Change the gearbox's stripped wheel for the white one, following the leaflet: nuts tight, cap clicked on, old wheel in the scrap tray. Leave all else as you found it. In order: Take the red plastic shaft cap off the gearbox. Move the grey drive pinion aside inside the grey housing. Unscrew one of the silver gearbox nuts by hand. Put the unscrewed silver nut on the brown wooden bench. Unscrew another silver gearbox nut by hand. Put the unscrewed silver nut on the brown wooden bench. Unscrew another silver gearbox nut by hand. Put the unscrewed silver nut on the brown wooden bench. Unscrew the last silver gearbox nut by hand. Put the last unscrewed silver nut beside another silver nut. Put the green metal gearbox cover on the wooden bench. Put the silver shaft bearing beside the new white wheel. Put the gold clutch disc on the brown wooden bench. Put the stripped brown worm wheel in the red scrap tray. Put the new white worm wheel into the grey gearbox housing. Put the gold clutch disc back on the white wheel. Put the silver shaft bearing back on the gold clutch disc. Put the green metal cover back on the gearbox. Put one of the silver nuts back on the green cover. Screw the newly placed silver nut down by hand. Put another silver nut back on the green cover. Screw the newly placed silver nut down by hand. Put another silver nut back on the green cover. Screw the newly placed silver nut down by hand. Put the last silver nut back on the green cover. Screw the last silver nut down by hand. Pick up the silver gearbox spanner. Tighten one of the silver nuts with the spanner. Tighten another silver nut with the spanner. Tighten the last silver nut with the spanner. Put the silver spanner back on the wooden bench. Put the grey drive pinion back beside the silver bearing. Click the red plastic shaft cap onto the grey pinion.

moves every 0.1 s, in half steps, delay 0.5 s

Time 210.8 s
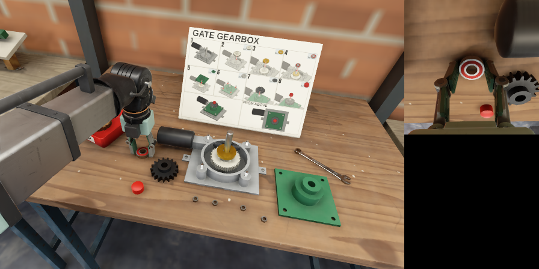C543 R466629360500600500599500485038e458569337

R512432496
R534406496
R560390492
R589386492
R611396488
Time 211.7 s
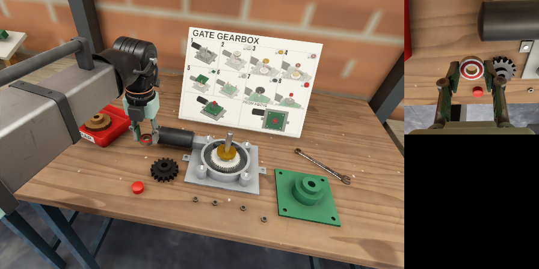C543 R476608359500600500599501485038e465553336

R652466484
R649480484
R625498487
R592510489
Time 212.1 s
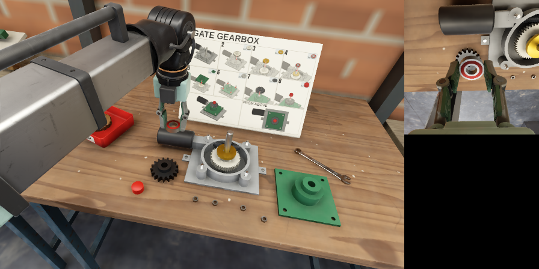C543 R498595357499600500599501485038e484542335

R554514494
hold
hold
hold
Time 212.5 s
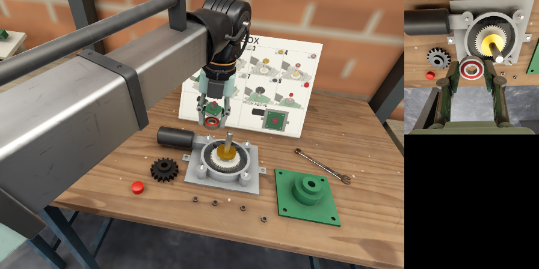C543 R521593354499600500599501485038e505538334

hold
R500504500
R500510500
R500516500
